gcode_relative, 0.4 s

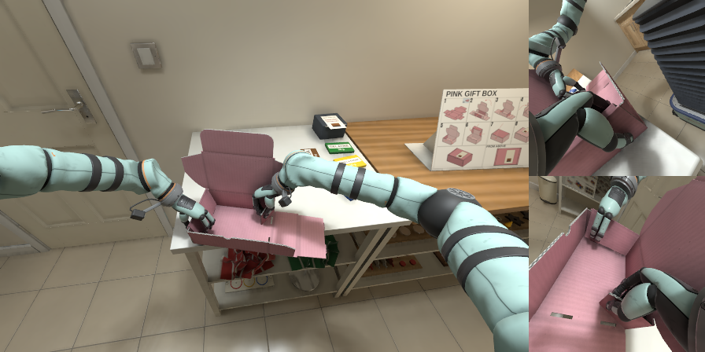R 505 -70 900, -23 1 -97, 62 77 -14, 0, tips 14 34 103, 17 43 102, 2 43 102. L 487 115 889, -8 -3 -100, 24 97 -5, 22, tips 15 -20 104, 17 -54 104, 3 -55 103. Base. Head -8 38. Camera 123 -12 1413, 73 -11 -68, -14 -99 1

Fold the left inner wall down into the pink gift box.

T2 G91 G1 X0.1 Y-0.1 Z-2.2 A0.9 B-0.2 C-0.2 S24.2
T2 M100 (thumb) -1.9 3.3 1.1
T2 M100 (index) 0.0 -3.9 1.1
T2 M100 (middle) 0.0 -2.0 2.0
